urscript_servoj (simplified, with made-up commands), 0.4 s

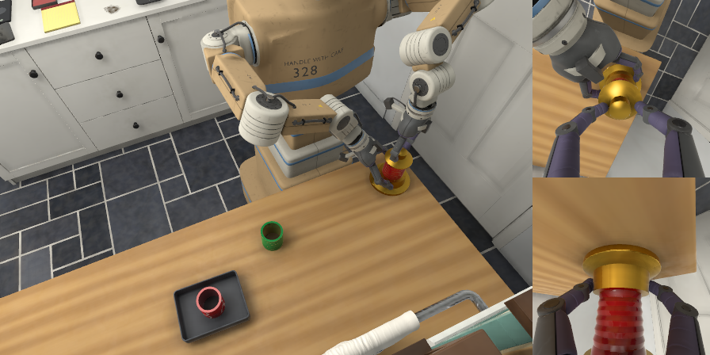R joints 102 6 -113 110 -35 -34 42, 421 62 31, 45 54 -71, -77 64 0, 72, tips 0 -45 146, 0 44 147. L joints 128 -4 -115 79 -70 37 103, 423 66 132, 1 1 -100, -36 93 0, 38, tips 0 28 146, 0 -27 147. Torso joints 349. Base. Camera 811 -465 860, -53 19 -82, 41 91 -5
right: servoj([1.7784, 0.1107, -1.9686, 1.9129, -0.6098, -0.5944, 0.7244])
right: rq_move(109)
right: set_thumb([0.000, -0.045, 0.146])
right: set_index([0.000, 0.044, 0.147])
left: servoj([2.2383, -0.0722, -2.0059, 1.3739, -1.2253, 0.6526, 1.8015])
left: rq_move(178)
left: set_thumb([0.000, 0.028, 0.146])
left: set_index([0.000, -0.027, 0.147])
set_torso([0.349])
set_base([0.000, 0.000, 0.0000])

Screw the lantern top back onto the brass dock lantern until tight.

right: servoj([1.7809, 0.1105, -1.9670, 1.9132, -0.6123, -0.5925, 0.7267])
right: rq_move(138)
right: set_thumb([0.000, -0.006, 0.136])
right: set_index([0.000, -0.009, 0.128])
left: servoj([2.2205, -0.0678, -1.9713, 1.3557, -1.2699, 0.6338, 2.5759])
left: rq_move(203)
left: set_thumb([0.000, 0.021, 0.146])
left: set_index([0.000, -0.020, 0.146])
set_torso([0.348])
set_base([0.000, 0.000, 0.0002])
